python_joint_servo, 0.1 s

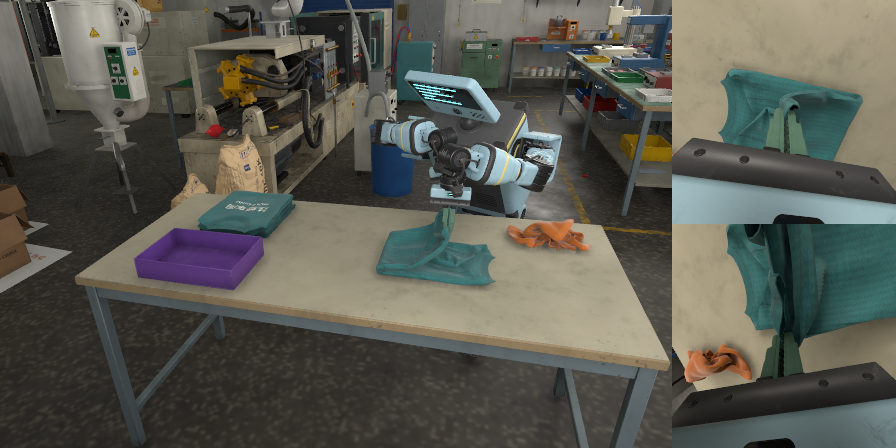R joints 141 -2 -87 73 107 -82 51, 505 130 175, 4 25 -97, 43 -88 -21, 4. L joints 132 20 -76 54 81 -104 57, 680 208 172, 10 3 -99, 41 -91 2, 3. Torso joints 300. Base. Camera 1846 785 788, -68 -59 -43, -64 77 -3
right.servo_j([2.459, -0.031, -1.526, 1.281, 1.867, -1.431, 0.894])
right.gripper.move(0.004)
left.servo_j([2.301, 0.354, -1.324, 0.942, 1.419, -1.818, 0.991])
left.gripper.move(0.003)
torso.move(0.300)
base.move(0.000, 0.000, 0.000)

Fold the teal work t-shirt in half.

right.servo_j([2.458, -0.029, -1.526, 1.281, 1.868, -1.430, 0.892])
right.gripper.move(0.002)
left.servo_j([2.301, 0.352, -1.324, 0.938, 1.418, -1.817, 0.989])
left.gripper.move(0.000)
base.move(-0.004, 0.010, 0.000)
